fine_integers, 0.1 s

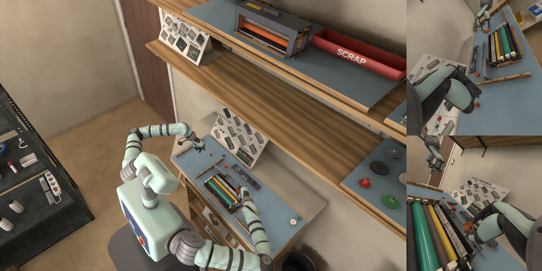R 507 -86 102, 9 56 -82, 75 51 43, 9, tips 13 25 104, 13 56 105, 5 37 53. L 496 255 151, 0 -1 -100, -58 82 -1, 0, tips 18 -37 68, 15 -39 104, 5 -36 63. Base. Camera -93 -564 1418, 40 53 -74, 78 -63 -3
50714,-8629,10230,-12131,-25832,-8546,943,1320,2466,10399,1329,5589,10469,523,3748,5328,49623,25473,15114,-9497,29927,-133,0,1770,-3684,6780,1491,-3863,10410,535,-3646,6286,0,0,0

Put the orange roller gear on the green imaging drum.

49327,-10397,10070,-12648,-24080,-9702,0,1391,3062,10255,1396,5004,10328,524,3756,5330,49623,25469,15113,-9500,29927,-129,0,1843,-3670,6841,1467,-3975,10513,535,-3615,6277,3,-10,1
